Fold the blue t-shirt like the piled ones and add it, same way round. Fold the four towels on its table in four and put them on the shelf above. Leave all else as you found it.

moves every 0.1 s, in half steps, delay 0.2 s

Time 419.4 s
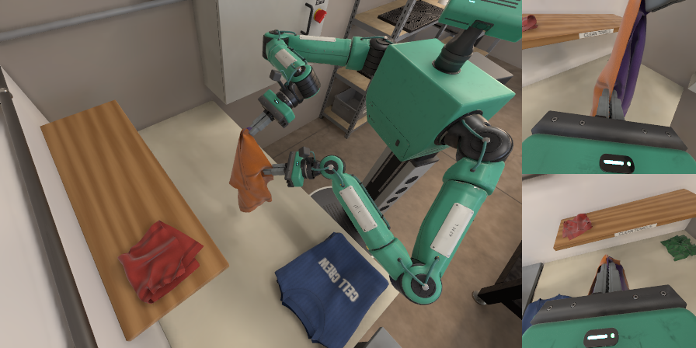C554 R497628384428550452445500583003e521621499 L513660373410540520522500597003e614665289

hold
hold
hold
hold
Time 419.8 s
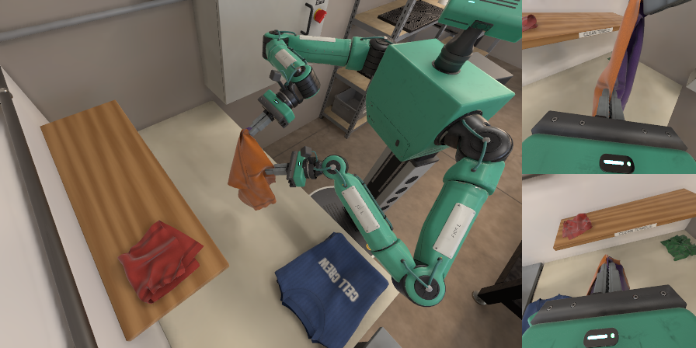C554 R497628384428550452445500583003e521620499 L513659372411540521523500597003e614664289

L502498503
hold
hold
hold
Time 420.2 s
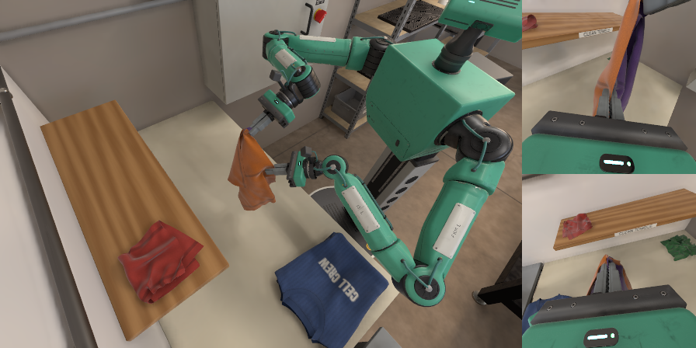C554 R497627384428550452445500583003e521620499 L513659373411540521523500597003e614665290

hold
hold
hold
hold
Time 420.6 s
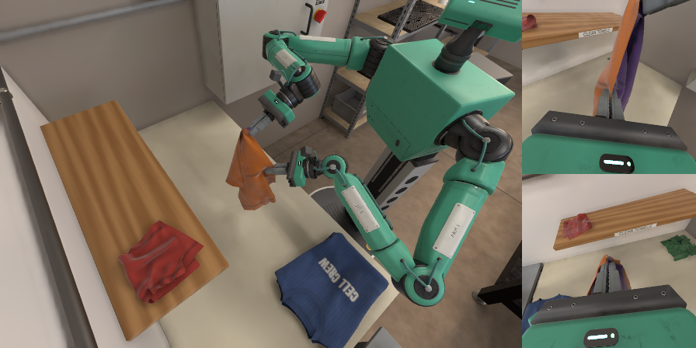C554 R497627384428550452445500583003e521620499 L513659373411540521523500597003e614665290

hold
hold
hold
hold
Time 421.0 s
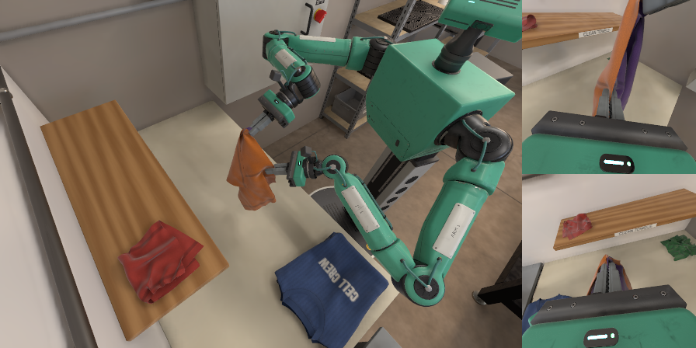C554 R497627384428550452445500583003e521620499 L513659373411540521523500597003e614665290

hold
hold
hold
hold
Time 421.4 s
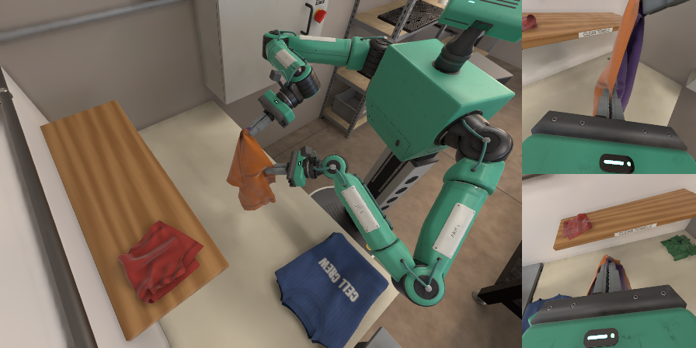C554 R497627384428550452445500583003e521620499 L513659373411540521523500597003e614665290

hold
hold
hold
hold
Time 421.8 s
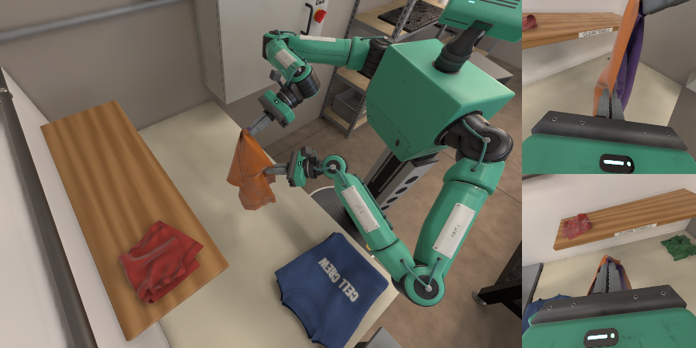C554 R497627384428550452445500583003e521620499 L513659373411540521523500597003e614665290

hold
L501498502500500500509
hold
hold
hold
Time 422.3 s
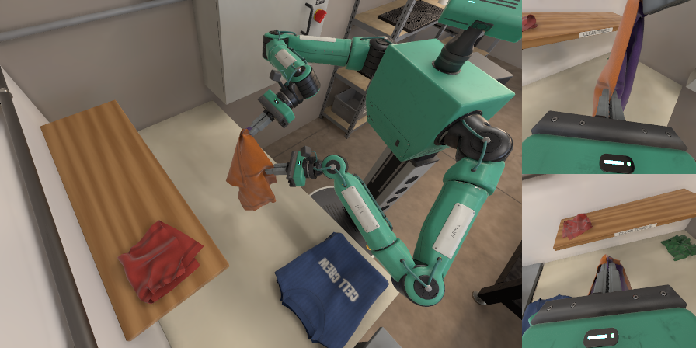C554 R497627384428550452445500583003e521620499 L513659373411540521523500597003e614664290

hold
hold
hold
L501504502500502500500
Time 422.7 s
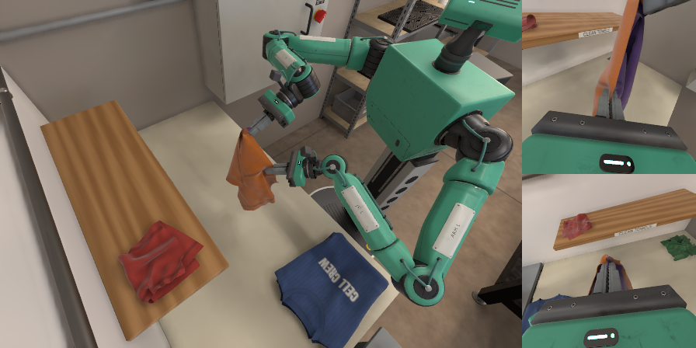C554 R497627384428550452445500583003e521620499 L513659373411540521523500597003e614664290

L500508503
L501510502501502502500
L501510502501504502500
L500510500
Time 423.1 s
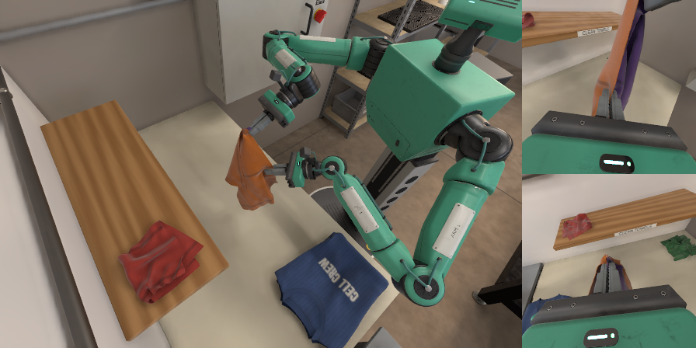C554 R497627384428550452445500583003e521620499 L513661373411540522524500597003e614665290

L500510500498502501500
L500508503498504501500
L501508502
L500510500500502500500
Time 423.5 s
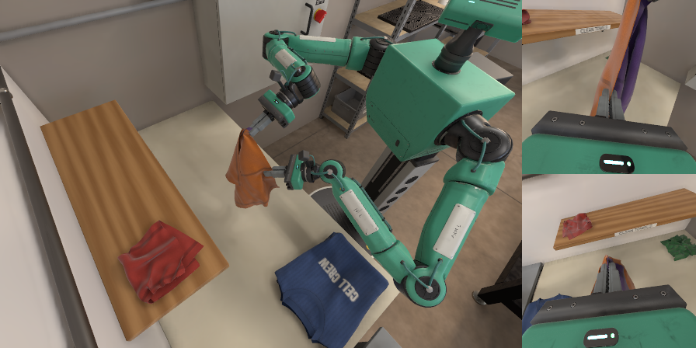C554 R497628384428550452445500583003e521620499 L512663373411539524527500596003e616666289

L500512500501502502500
L501512502501504502500
L501510502500504500500
L501510502
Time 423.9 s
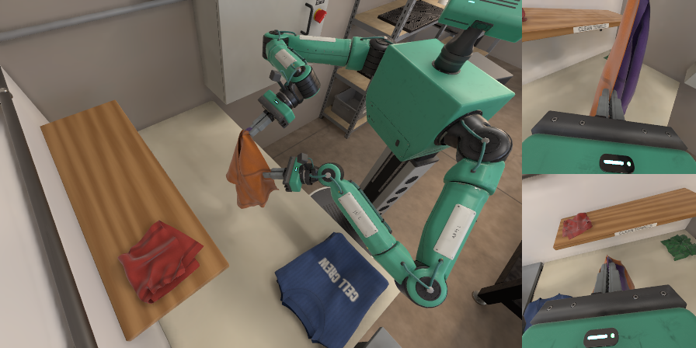C554 R497628384428550452445500583003e521620499 L512665373411539526528500596003e617667289

L501512502500502500500
L501514502500504500500
L501512502
L501512502500504500500
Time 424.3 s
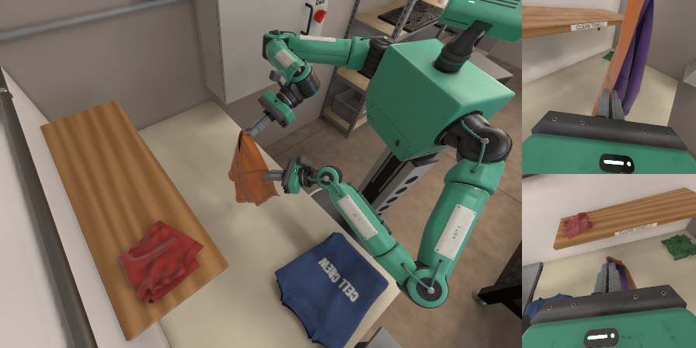C554 R497628384428551452445500583003e521620499 L511668373412538528531500595003e618667289

L501514502
L501514502
L501514502499502498500
L501514502499504498500
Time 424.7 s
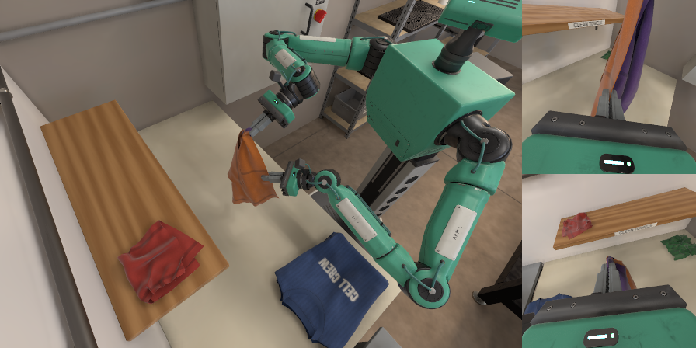C554 R497628384428551452445500583003e521620499 L511670373412537530533500595003e619668289

L501514502502504499500
L501514502
L500514500500502500500
L500512500500504500500
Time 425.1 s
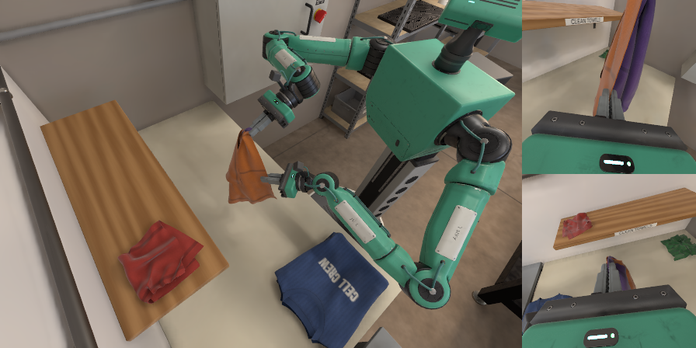C554 R497628384428550452445500583003e521620499 L510672373413537532535500594003e620668289

hold
hold
hold
L504500502
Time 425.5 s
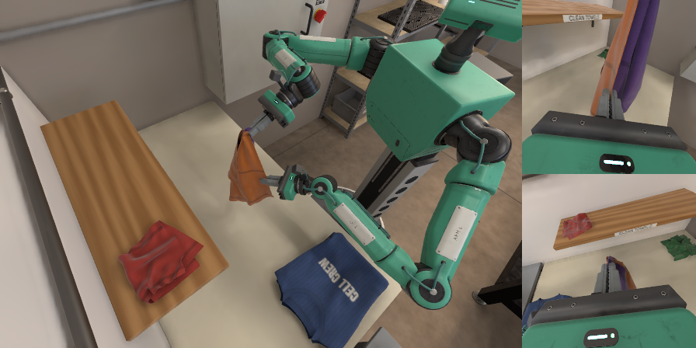C554 R497628384428550452445500583003e521620499 L510674373413537534536500593002e621669288

hold
hold
hold
hold
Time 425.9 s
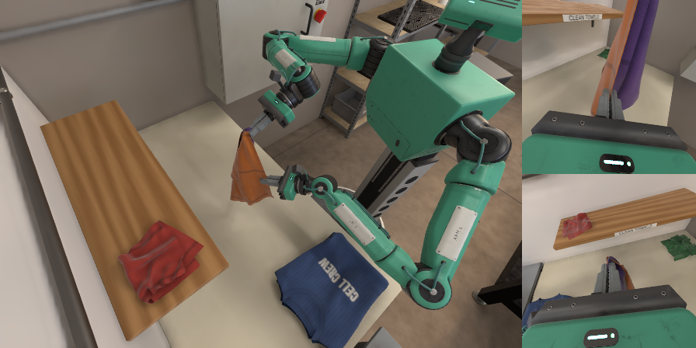C554 R497628384428550452445500583003e521620499 L510674373413537534536500593002e621669288

hold
hold
hold
hold
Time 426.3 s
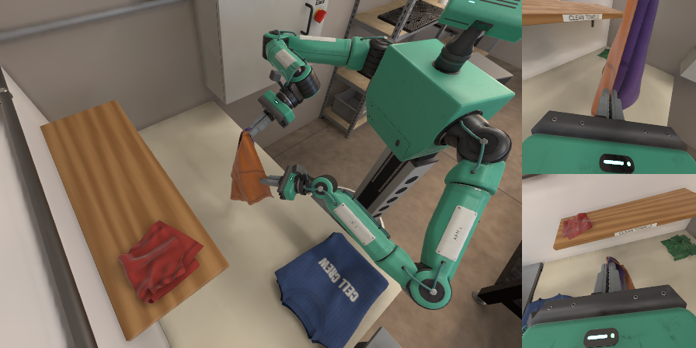C554 R497628384428550452445500583003e521620499 L510675373413537534536500593002e621669288

hold
hold
hold
hold
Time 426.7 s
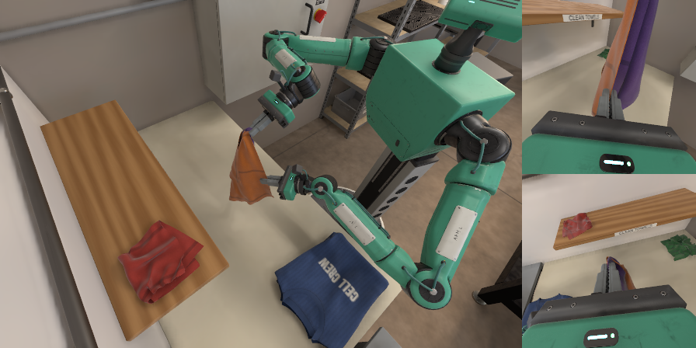C554 R497628384428550452445500583003e521620499 L510675373413537534536500593002e621669288

hold
hold
hold
hold
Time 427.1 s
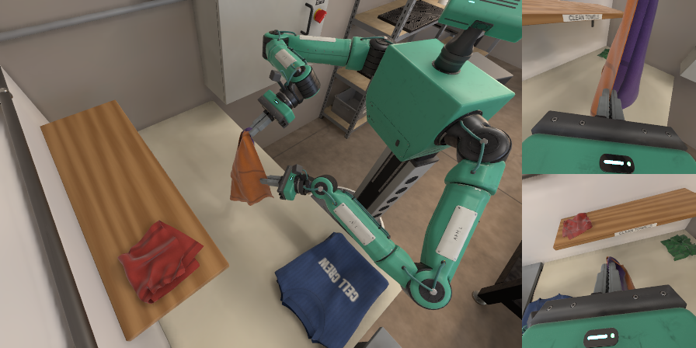C554 R497628384428550452445500583003e521620499 L510675373413537534536500593002e621669288

hold
hold
hold
L502508503498494501500
L504516505498488501500
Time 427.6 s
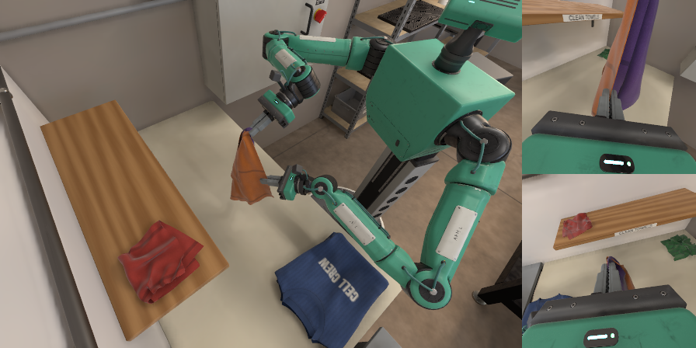C554 R497628384428550452445500583003e521620499 L510675373413537534536500593002e621669288

L503520508500486500500
L502518506500486500500e499528523
L504520505500486500500e499526523
L504520505501488502500
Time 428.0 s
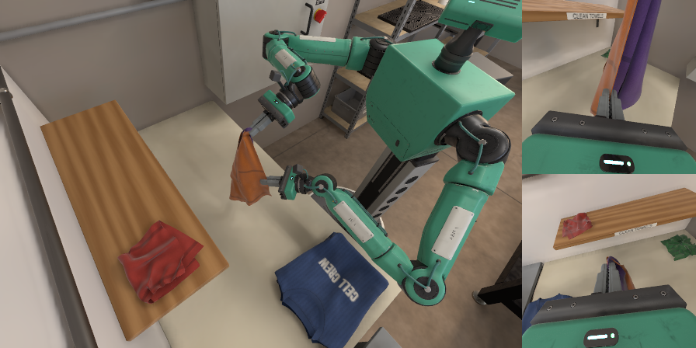C554 R497628384428550452445500583003e521620499 L510678374411537527529500596002e621675293

L504520505501488502500
L504520505498486501500
L502520506498486501500
L502522506501486502500
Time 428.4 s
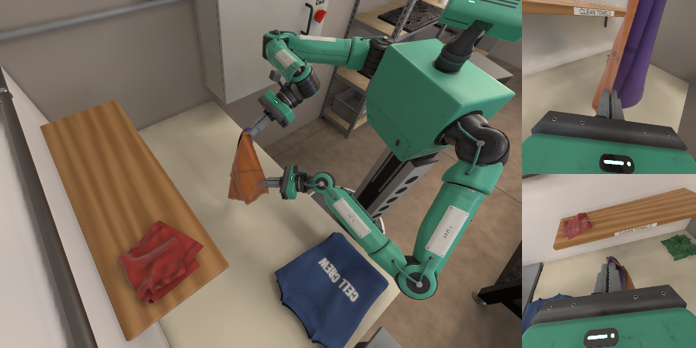C554 R497628384428550452445500583003e521620499 L510682375408535519521500598003e622681298

L504520505501486502500
L505520506500488500500
L504520505500488500500
L504522505500488503500
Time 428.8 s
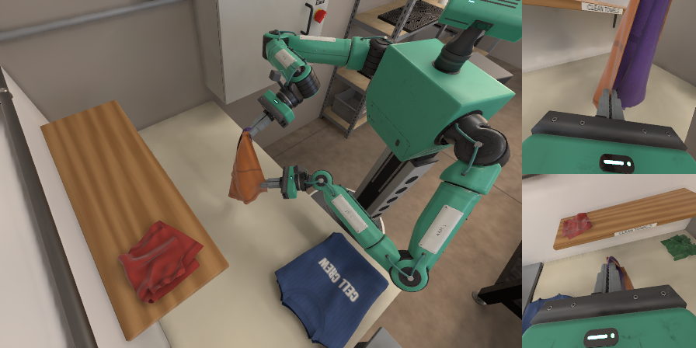C554 R497628384428550452445500583003e521620499 L510686376407534510511500599003e623687304

L504520505500488503500
L504520505500488500500
L501520504500488500500
L502522503501488502500
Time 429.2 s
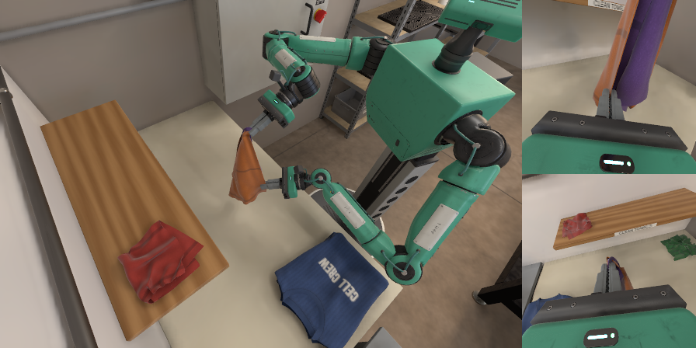C554 R497628384428550452445500583003e521620499 L510690377406533503504501600002e624691309

L504520505500488503500e500518527
L504520505498488501500
L501520504500488500500
L502520503501488502500
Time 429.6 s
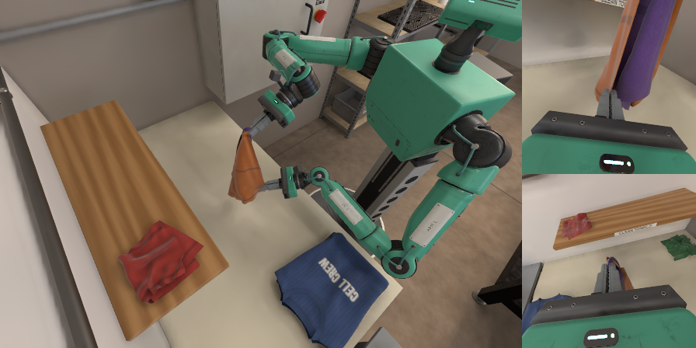C554 R497628384428550452445500583003e521620499 L510694378405531495495501600002e625696316

L504514502
hold
hold
hold
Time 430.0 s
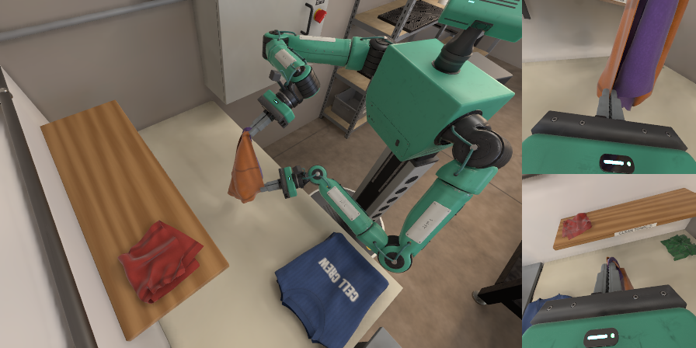C554 R497628384428550452445500583003e521620499 L510698378405531489488501599002e626699319

hold
hold
hold
hold
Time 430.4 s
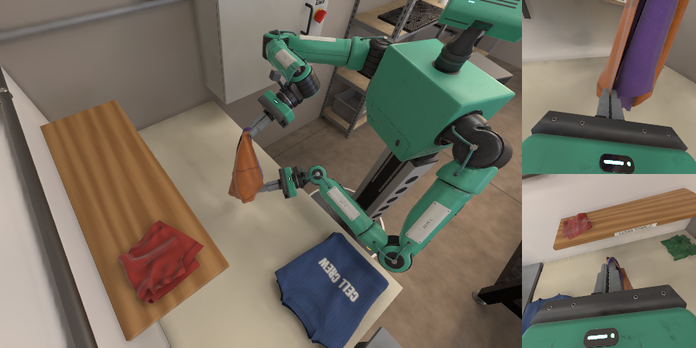C554 R497628384428550452445500583003e521620499 L510698378405531489488501599002e626699319

hold
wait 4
L504494482501506494500
L509490464500512490500
L510486456502516489500
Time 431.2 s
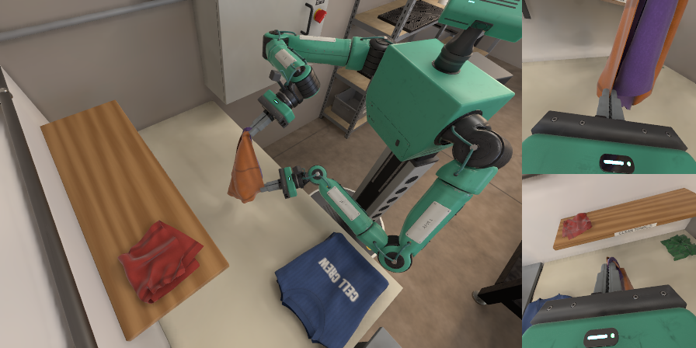C554 R497628384428550452445500583003e521620499 L510697377406532490490501599002e626698317

L511484457502518489500e507452428
L511484457500518490500e505446428
L511484460500516490500
L511480460500516490500
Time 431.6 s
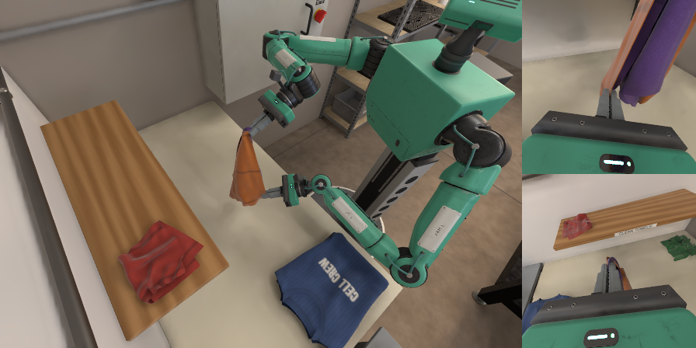C554 R497627384428550452445500583003e521620499 L512695368408539502502500600002e628689303

L511476460499516488500
L512476462498514487500
L511476465499514488500
L510474463499516488500
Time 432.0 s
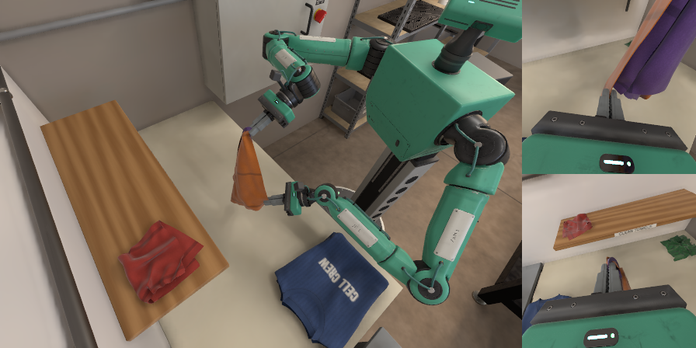C554 R497627384428550452445500583003e521621499 L514691359413547512513500599002e630677290

L510474466497514490500
L508484480498508494500
hold
hold
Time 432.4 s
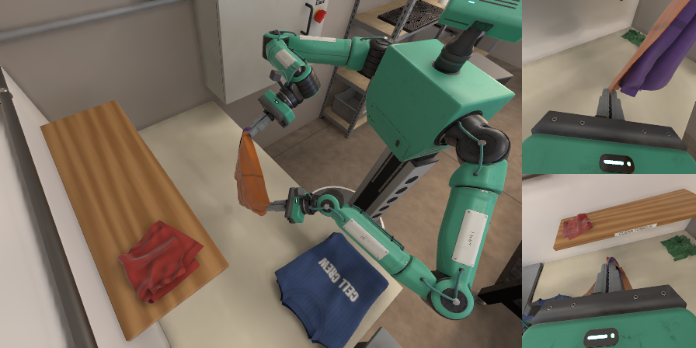C554 R497627384428550452445500583003e521621499 L516686352417553519522500597002e632666282

L501498502
hold
hold
hold
